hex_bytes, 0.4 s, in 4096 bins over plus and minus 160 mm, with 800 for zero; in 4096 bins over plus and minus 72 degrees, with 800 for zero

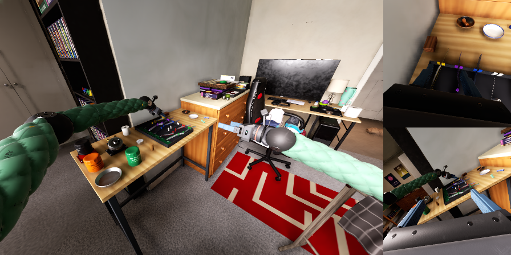R 166 274 522, -73 7 68, 67 29 68, 110. L -256 417 989, 31 68 66, 80 19 -57, 65. Camera 1338, 0 48 87, 100 0 0

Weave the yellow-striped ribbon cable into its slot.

80180A7F27FE8008000007E990937F7707EC7E400D
